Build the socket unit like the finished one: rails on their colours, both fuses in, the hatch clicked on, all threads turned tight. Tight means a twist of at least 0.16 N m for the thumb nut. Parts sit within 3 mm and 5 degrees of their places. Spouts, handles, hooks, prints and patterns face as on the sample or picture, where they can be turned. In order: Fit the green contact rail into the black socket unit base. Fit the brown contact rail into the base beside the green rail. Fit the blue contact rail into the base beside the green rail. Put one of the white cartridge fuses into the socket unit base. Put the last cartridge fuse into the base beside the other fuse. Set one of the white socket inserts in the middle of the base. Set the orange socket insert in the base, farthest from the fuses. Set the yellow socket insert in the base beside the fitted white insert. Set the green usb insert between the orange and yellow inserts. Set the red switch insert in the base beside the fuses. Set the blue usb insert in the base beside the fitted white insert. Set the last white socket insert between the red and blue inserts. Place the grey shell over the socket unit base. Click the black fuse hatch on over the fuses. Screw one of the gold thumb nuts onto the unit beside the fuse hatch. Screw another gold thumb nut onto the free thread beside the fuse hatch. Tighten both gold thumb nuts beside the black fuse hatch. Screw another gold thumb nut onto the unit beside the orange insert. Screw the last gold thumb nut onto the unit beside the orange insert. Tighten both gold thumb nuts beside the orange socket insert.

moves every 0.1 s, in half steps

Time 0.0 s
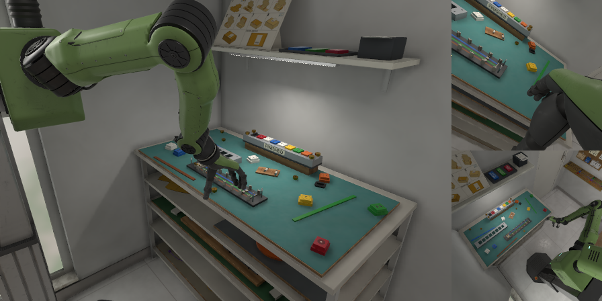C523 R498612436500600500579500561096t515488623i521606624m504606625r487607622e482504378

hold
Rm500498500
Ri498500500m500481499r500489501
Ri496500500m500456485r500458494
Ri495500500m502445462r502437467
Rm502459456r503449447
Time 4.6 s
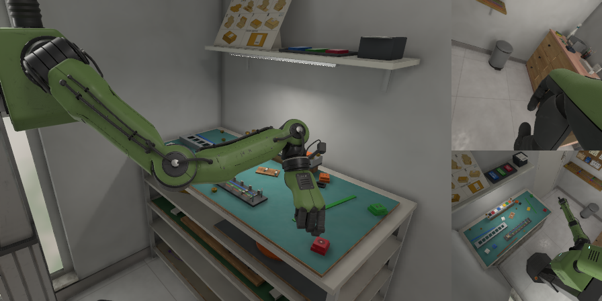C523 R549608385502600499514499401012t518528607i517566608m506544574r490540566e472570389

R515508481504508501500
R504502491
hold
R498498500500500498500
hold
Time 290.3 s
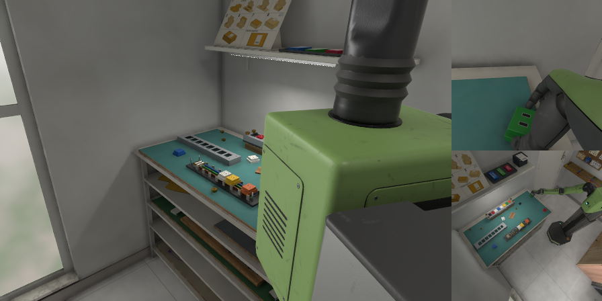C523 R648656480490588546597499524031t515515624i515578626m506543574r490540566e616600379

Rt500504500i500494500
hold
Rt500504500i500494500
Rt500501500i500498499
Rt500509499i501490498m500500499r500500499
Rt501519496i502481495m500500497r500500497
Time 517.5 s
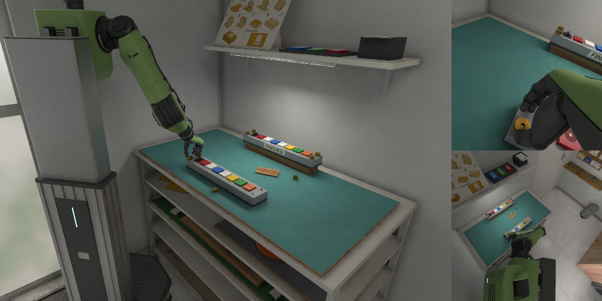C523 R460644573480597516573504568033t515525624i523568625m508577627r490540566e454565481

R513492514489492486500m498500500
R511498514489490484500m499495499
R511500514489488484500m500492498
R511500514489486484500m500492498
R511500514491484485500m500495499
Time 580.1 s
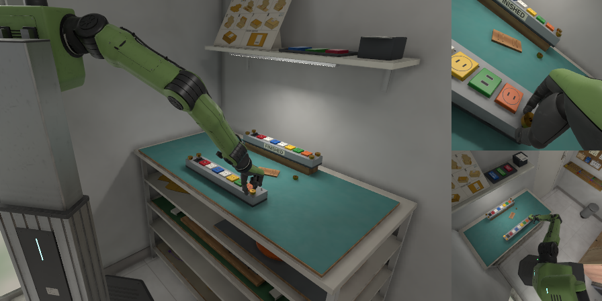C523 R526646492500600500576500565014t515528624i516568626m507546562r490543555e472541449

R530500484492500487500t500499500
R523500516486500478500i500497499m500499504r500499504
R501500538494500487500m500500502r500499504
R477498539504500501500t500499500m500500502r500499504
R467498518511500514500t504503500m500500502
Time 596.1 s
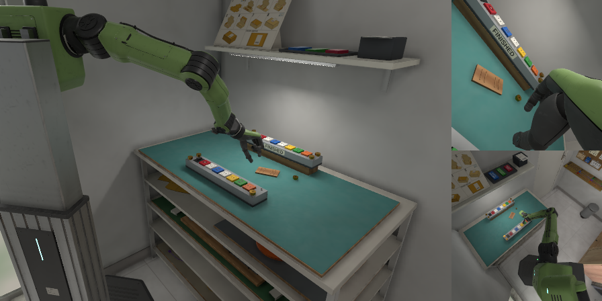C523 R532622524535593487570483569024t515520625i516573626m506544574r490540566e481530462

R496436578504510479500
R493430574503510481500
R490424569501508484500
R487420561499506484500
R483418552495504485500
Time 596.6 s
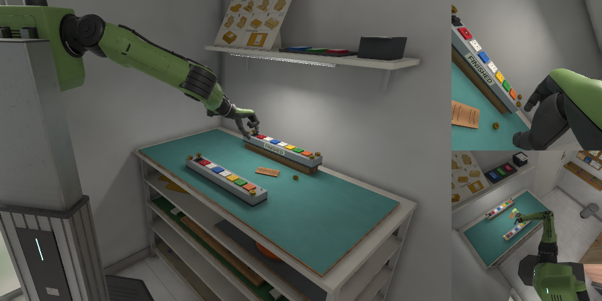C523 R530603543549586485571470563024t515520625i516573626m506544574r490540566e480539466

R482418544494504487500
R481434532494504491500
R485454519497504494500
R491476508
R498492502
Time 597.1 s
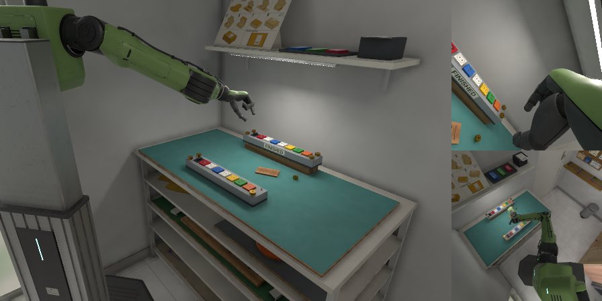C523 R526588551555581480571467562024t515520625i516573626m506544574r490540566e480542472

hold
hold
B500500499
B504500492
B510500479
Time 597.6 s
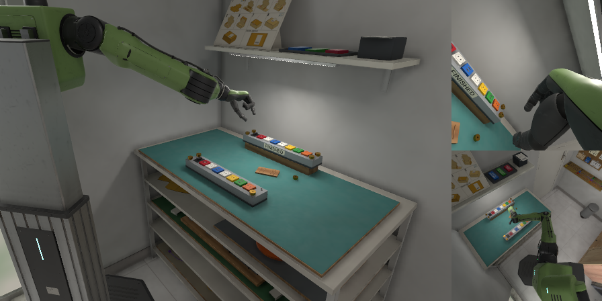C523 R527587550555581479572467561024t515520625i516573626m506544574r490540566e480542472

R500502500 B517499463
B524499449
R502502500 B530498438
B533498429
R502500500500502500500 B535497424
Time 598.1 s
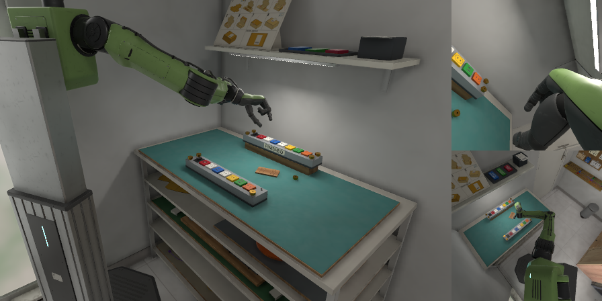C523 R543588528550581468583467545024t515520625i516573626m506544574r490540566e480542462

B536497423
B536497425
B533497431
B529497439
B524498451
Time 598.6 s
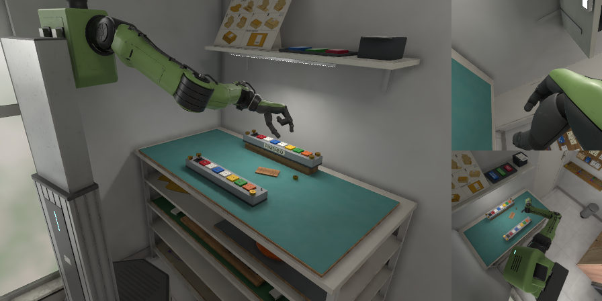C523 R555588496540581457592467522024t515520625i516573626m506544574r490540566e478542448

R498498498 B518498465
B510499480
R498498502500498500500
R496496503
hold
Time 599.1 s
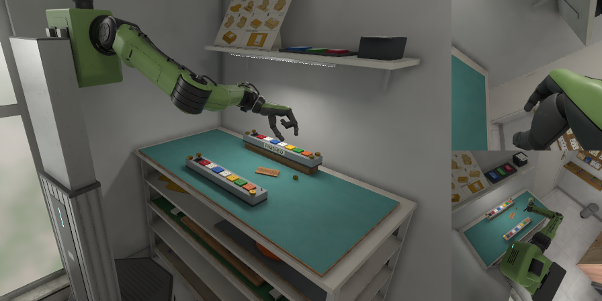C523 R557588490538581455593467518024t515520625i516573626m506544574r490540566e476542445

hold
hold
B500500500
R500502500
R498508500e500510500
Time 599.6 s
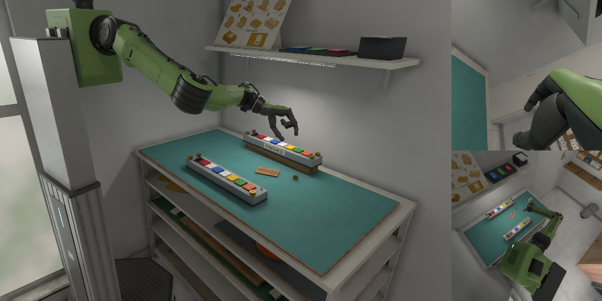C523 R557588490538581455593467518024t515520625i516573626m506544574r490540566e477542445

R498518500e500520500
R500528500e500528500
R500536502e500536500
R500542502e500542500
R500550500e498548500
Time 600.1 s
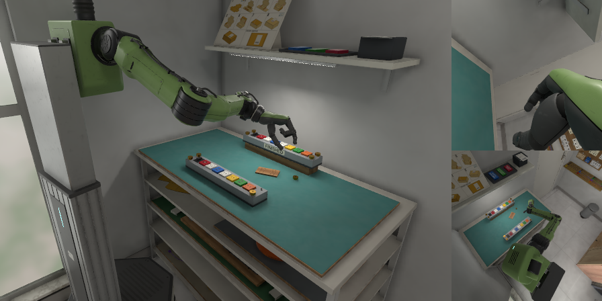C523 R557597490538581455593467518024t515520625i516573626m506544574r490540566e476550445

R500552500e498550500
R498550502e498548500
R500548502e498546500
R500548502e498546500
R500546502e500546500
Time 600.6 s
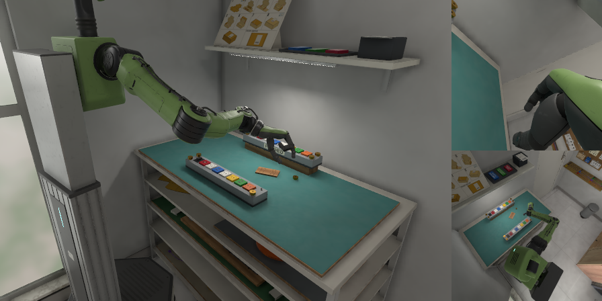C523 R557611490537581455593467518024t515520625i516573626m506544574r490540566e476564445

R498544502e500544500
R498544502e500544500
R500544500e500544500
R500546500e500544500
R500546502e500544500
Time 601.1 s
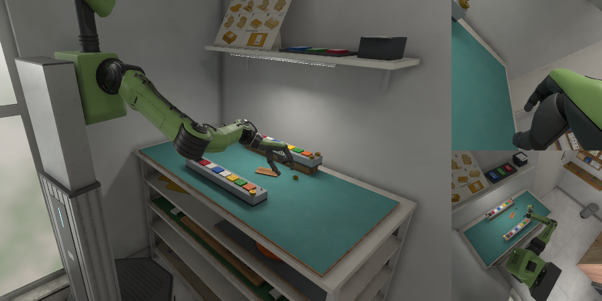C523 R556623490537581455593467518024t515520625i516573626m506544574r490540566e476576445

R500546502e500546500
R500548502e498546500
R498548500e500546500
R498544502e500544500
R500544502e500544500
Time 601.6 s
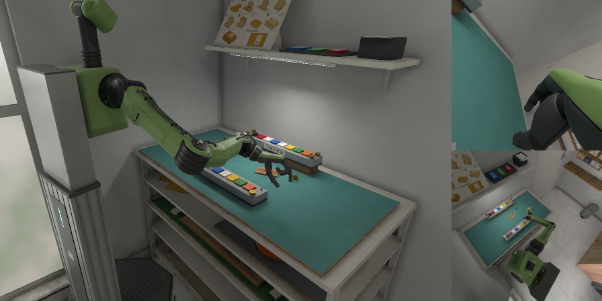C523 R556636490537581455593467518024t515520625i516573626m506544574r490540566e476589445

R500546502e500544500
R500546500e500544500
R500544500e500544500
R500544502e500544500
R500544502e500544500
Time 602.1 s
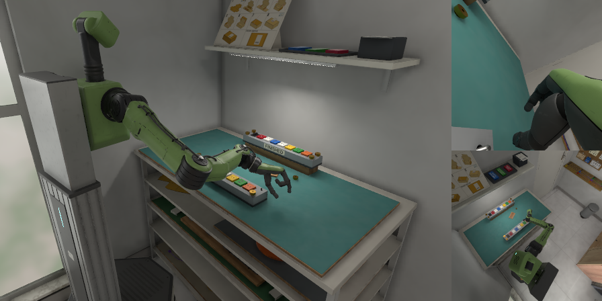C523 R557648490537581455593467518024t515520625i516573626m506544574r490540566e476601445

R498544502e500544500
R498538500e502540500
R500528500e502532500
R500518500e502522500
R500508500e500510500
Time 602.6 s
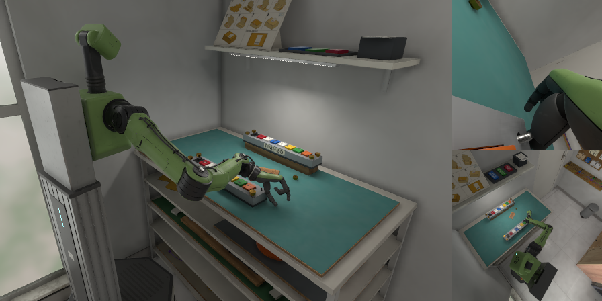C523 R557656490538581455593467518024t515520625i516573626m506544574r490540566e477611445

hold
hold
R516492497504506497500
R536482495508514497500
R548480495512520498500
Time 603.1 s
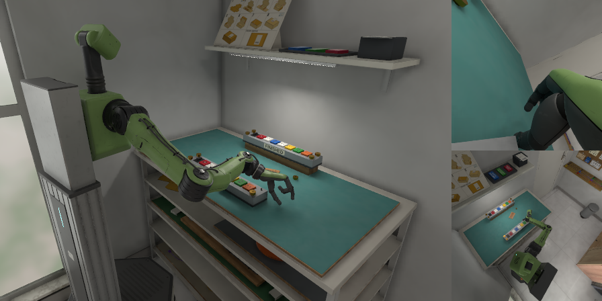C523 R562654490536582456593465510024t515520625i516573626m506544574r490540566e477613447

R552484497516524499500
R553490502521526502500
R551496511523524504500
R547502526524520508500
R544504541525516512500
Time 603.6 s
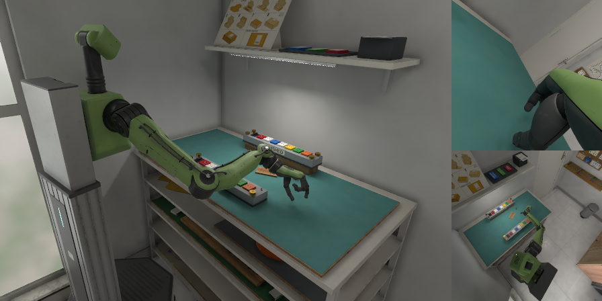C523 R575653494522592467594471483024t515520625i516573626m506544574r490540566e482623465

R542506561525510514500
R537506581523502516500
R527502593521494514500
R520496596519490513500
R514492597517490513500
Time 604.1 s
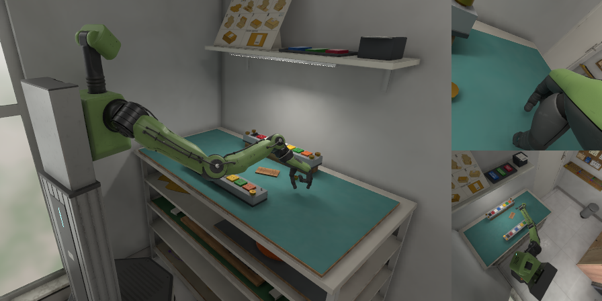C523 R583654518508599487598490481024t515520625i516573626m506544574r490540566e489622492

R510488598516488511500
R504486597514488510500
R500486589512488508500
R499490573509490506500
R500498553507492503500
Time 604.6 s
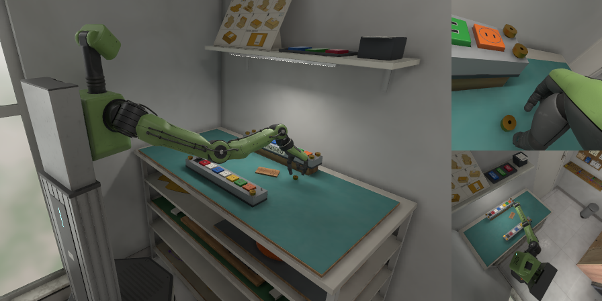C523 R583651542500600499600500490024t515520625i516573626m506544574r490540566e493613511

R501502526504496501500
hold
R500500500
hold
R498502500
R500514500
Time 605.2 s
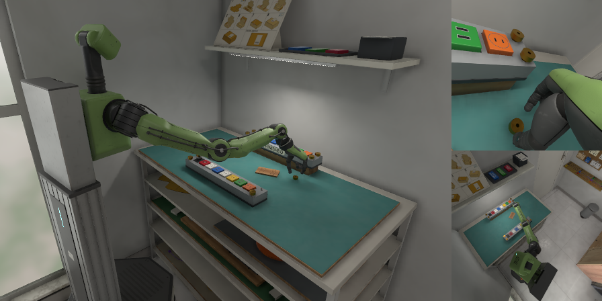C523 R583652544500600500600500491024t515520625i516573626m506544574r490540566e493612513

R500528500500498500500
R500532500
R500528500
R500518500
hold
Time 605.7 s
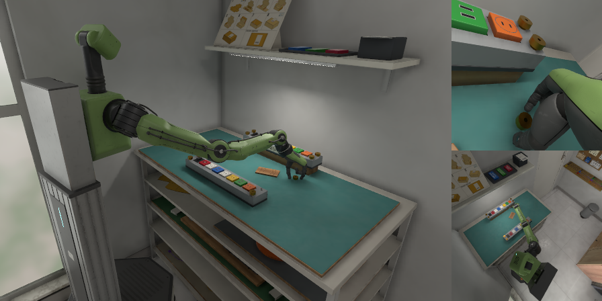C523 R583659544500600500600500492024t515520625i516573626m506544574r490540566e492613513

hold
Rt500507500i499495500
Rt500508500
Ri500494500
Rt500506500i500493500
Rt500505500i500493500
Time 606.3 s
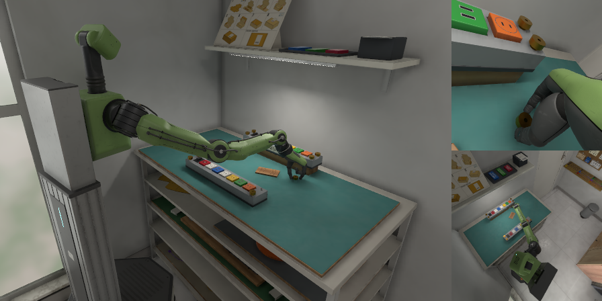C523 R583659544500600500600500492013t515528625i515568626m506544574r490540566e492614513

Rt500505500i500493500
Rt500502499i500496499
Rt500507498i501491498m500500499r500500499
Rt501512496i502487496m500500497r500500497
Rt501516495i502484495
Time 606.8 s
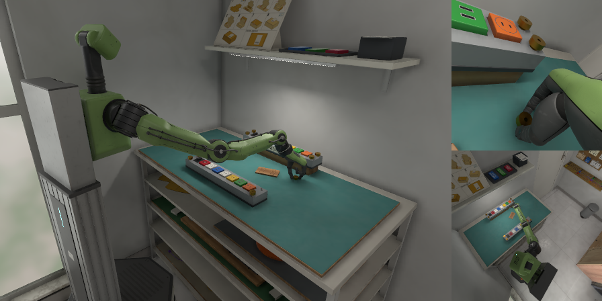C523 R583659544500600500600500492009t515530625i515565626m506544573r490540565e492614513

R498500500m500500497r500500497
Ri503484495m500500497r500500497
Rm500500497
Rm500500497r500500497
hold
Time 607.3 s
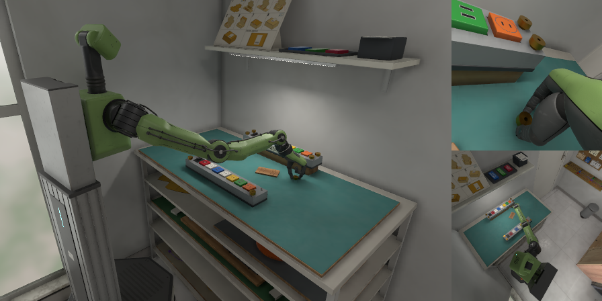C523 R583659544500600500600500492008t515531624i516564626m506544569r490541561e492614513

R500496500m500500497r500501497
R503478495
R507462482499504496500t502515496m500500497r500501498
R517470450499510492500
R529490415497514486500m500501497r500501499
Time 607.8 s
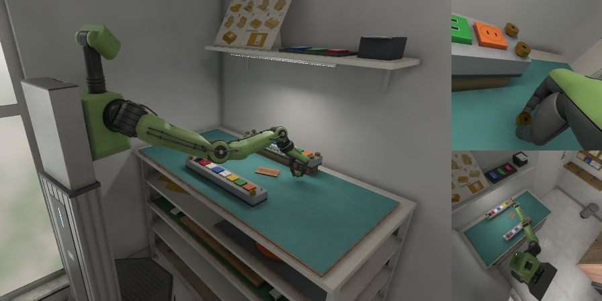C523 R585653539503600499599497489009t515531624i516564626m506544565r490542557e493614510

R535498400497516484500
R532496399497516482500
R528488399494516481500
R526482400494514481500
R527476402494512479500
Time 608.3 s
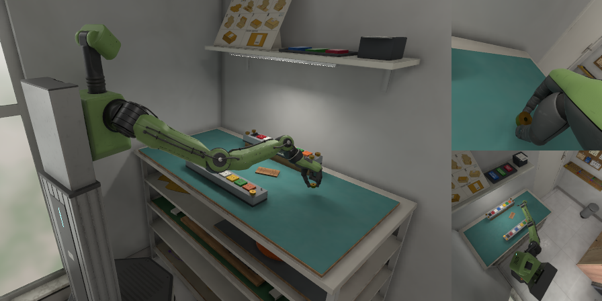C523 R594651511519598494595480475009t515531625i516564626m506545563r490543556e493616493

R524472400494512479500
R521464403494510477500
R520456407494508477500
R518446411493506475500
R517438418493504473500
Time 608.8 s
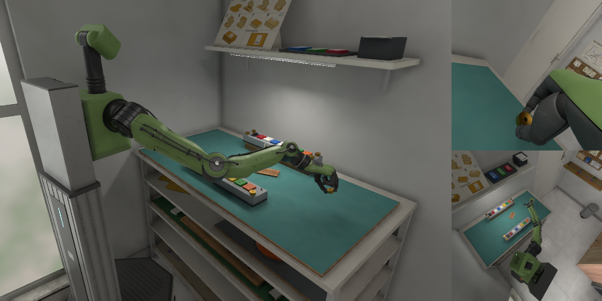C523 R602640485539591486585458469009t515531625i516564626m506545563r490543556e491613475

R515430426491500473500
R514420434489496472500
R511412451489490472500
R508408466487484472500
R504410487487478474500
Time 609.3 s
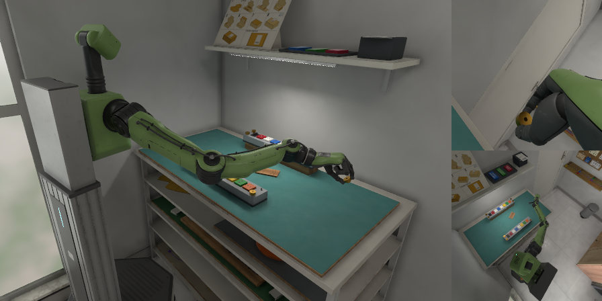C523 R606617469562576482573435480009t515531625i516564626m506545563r490543556e488602456

R501414508486474478500
R497422529487472482500
R494430544488470488500
R489442561486468492500
R485454576487466496500
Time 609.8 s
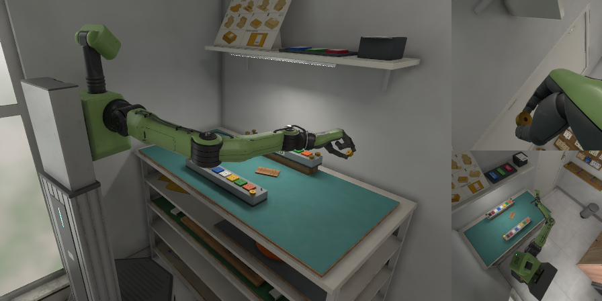C523 R606597478576564492565424508009t515531625i516564626m506545563r490543556e487582447

R479470587490466502500
R475482596491466506500t503515495r500501499
R471496597494466509500
R468508591496466511500
R465520584495466515500
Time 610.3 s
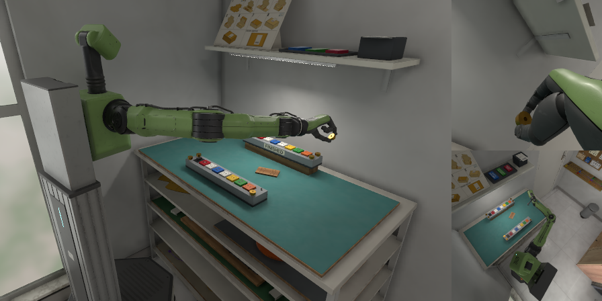C523 R598593504572568511562429534009t517531624i516564626m506545563r490543556e488565450

R460526583493468518500
R456532579489472518500
R451542578488472521500
R449548574488474521500
R446552571488476523500
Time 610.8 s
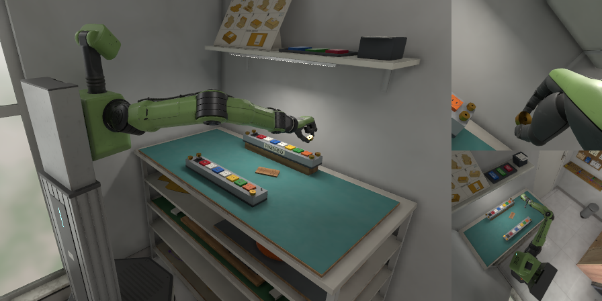C523 R585604526554582521561445557009t517531624i516564626m506545563r490543556e490554459

R443556565486478523500
R440560560486480523500
R437564554486482525500
R434564549486482525500
R433566543484484525500
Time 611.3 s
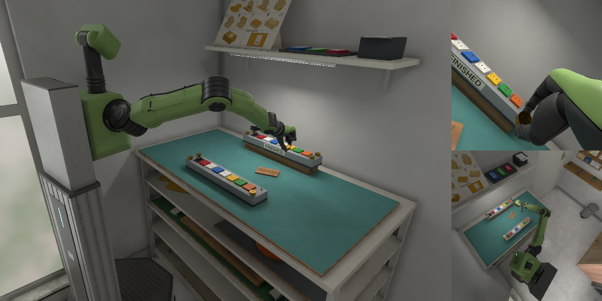C523 R567622541530594517559468574009t517531624i516564626m506545563r490543556e493547472

R432566539484486525500
R429566533484486525500t500515496
R432564527484488523500
R442552519487490519500
R457538512490492514500
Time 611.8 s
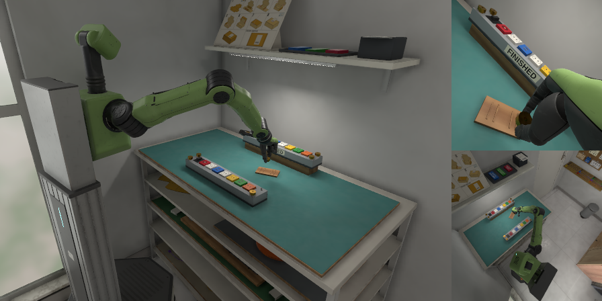C523 R549639549508600505554492584009t516531625i516564626m506545563r490543556e495545486

R478520504495496507500
hold
R500500500500500502500
hold
hold
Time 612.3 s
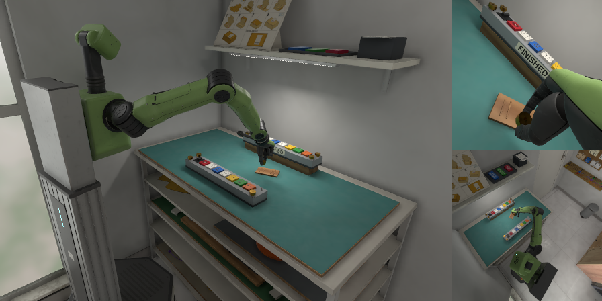C523 R546642549504600503553496585009t516531625i516564626m506545563r490543556e496545488

B499500499
B494500489
B484500472
R499498494 B474501455
B469502445
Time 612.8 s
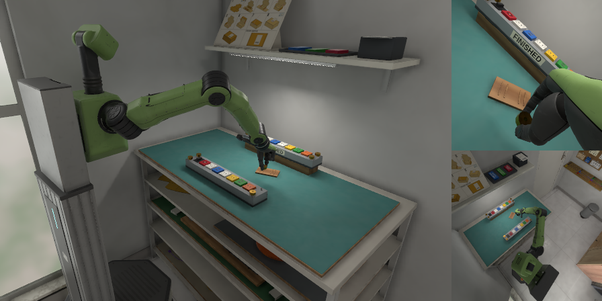C523 R545642532503600502559496581009t516531625i516564626m506545563r490543556e490545475

R497496492 B469502445
B474501456
B483501473
R503502508
R504502509
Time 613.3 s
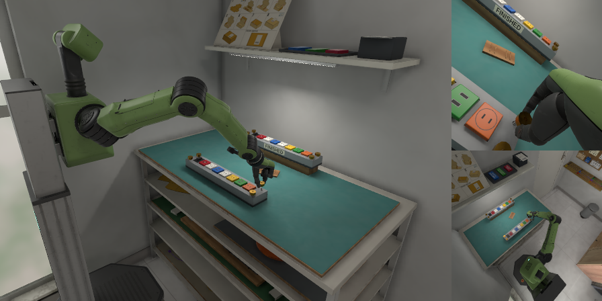C523 R537641499504600502570495571009t516531625i516564626m506545562r490543556e476545450

R503502508
hold
hold
hold
hold
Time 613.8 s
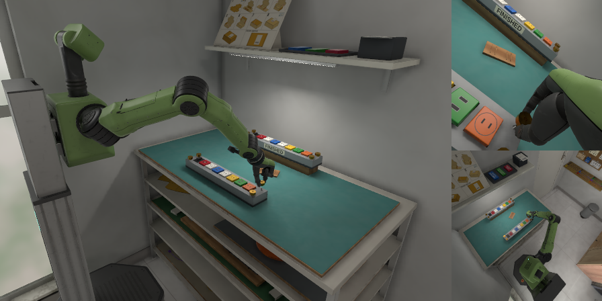C523 R538642500504600502569496572009t516531625i516564626m506545562r490543556e476545451

hold
R500500500
R500502498498500502500
R500504500
R500508502498504500500
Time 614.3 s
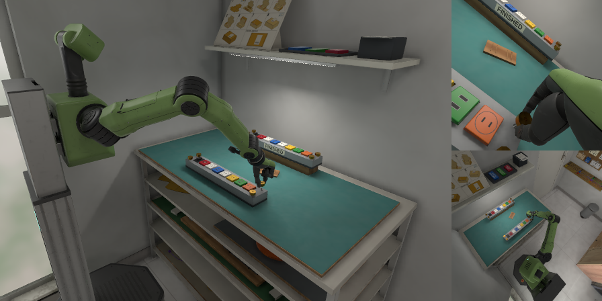C523 R538642500503600501570497572009t516531625i516564626m506545562r490543556e476545452

R500510500500506500500
R500510500500506500500
R500510500500506500500
R500510500500506500500
R498510500500506500500
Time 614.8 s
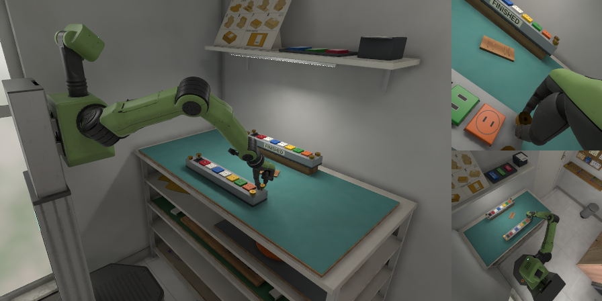C523 R538645500503600501574497568009t516531625i516564626m506545562r490543556e477546453

R498510502500506500500
R500508500
R500504500500502500500
hold
hold
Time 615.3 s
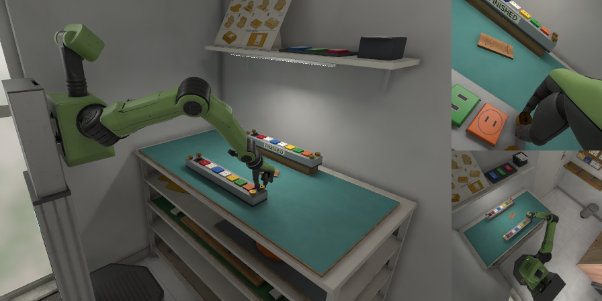C523 R538647500503600501576497565009t516531625i516564626m506545562r490543556e478547454

R502498502499500504500t502514496i501486496
R505498503499498506500t501506498i501494498
R516498501496500503500t500499500i500501500
R525498502493500497500t500499500i501502500
R507498517t499500500i500505501
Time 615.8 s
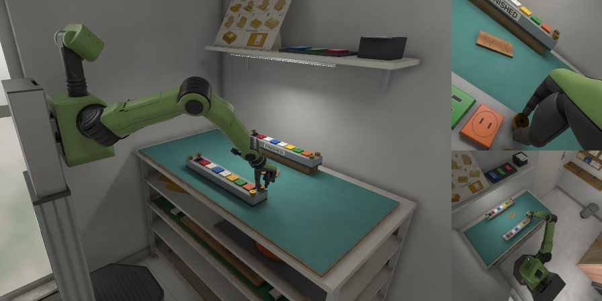C523 R540646500501600498575501566016t517524626i516564625m506545562r490543556e479547458

R483498530502500500500t499502499i500505500
R470498512507500505500
R472498483512500508500t502506499
R495500462m500499502r500499502
R521500462500500502500t500501500i500499500m500499505r500499505
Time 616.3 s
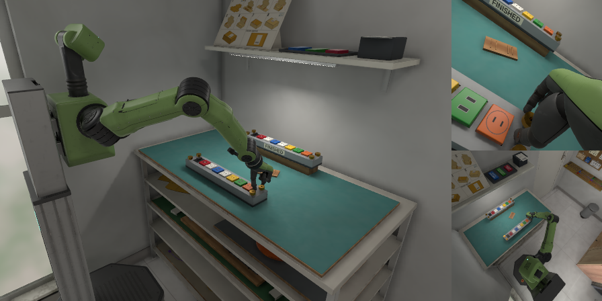C523 R535646500497600504575500566017t516526625i516571626m506545563r490543556e477547452

R535500490493500495500i499496500m500500506r500499505
R528502521488500490500i499494499m500499505r500498504
R501500540t499500500i499498500m500500502r500498504
R477500539500500500500m500500502r500499504
R466498512507500507500t504505499m500500502
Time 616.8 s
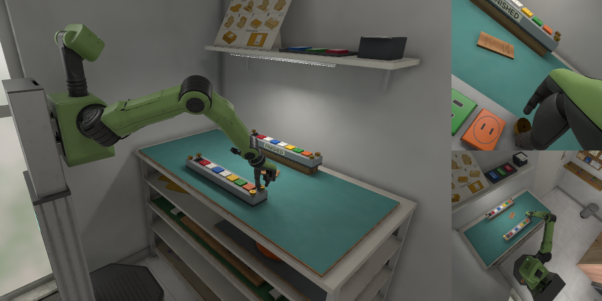C523 R538647503501600498575501566021t512520625i515568626m506544569r490540563e478546460

R472498483512500508500t504507499r500500501
R497500464m500500502
R521500460t500501500m500500502r500500501
R532500486493500495500m500500502
R528502519488500490500i500495499m500500502r500500501
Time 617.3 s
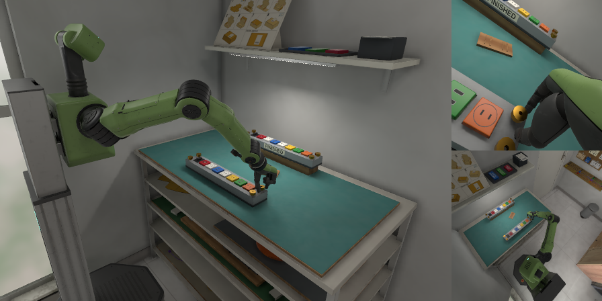C523 R539646497499600502575500566014t515527624i515569626m506543572r490541565e478548453

R504500542t500499500i500498499
R477500543500500500500
R466500512507500507500t504505500m500500501
R472498481512500508500t505508499i500501500
R497500462t502504499
